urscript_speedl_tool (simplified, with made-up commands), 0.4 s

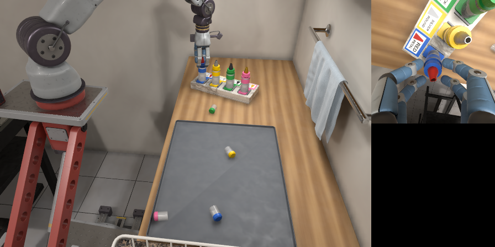R 66 606 1276, -1 100 1, 13 1 -99, 32, tips 19 -24 146, 18 24 146, -18 22 146, -18 -22 146. Base. Camera 739, -1 60 80, 100 1 0

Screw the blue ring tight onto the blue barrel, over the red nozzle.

speedl(in_tool([0.003, 0.009, -0.001, -0.01, 0.00, -1.89]), a=5)
rq_move(201)
set_thumb([0.000, 0.002, 0.003])
set_index([0.000, -0.005, 0.003])
set_middle([0.000, 0.000, 0.000])
set_ring([0.000, 0.000, 0.000])
set_base([0.000, 0.000, 0.000])
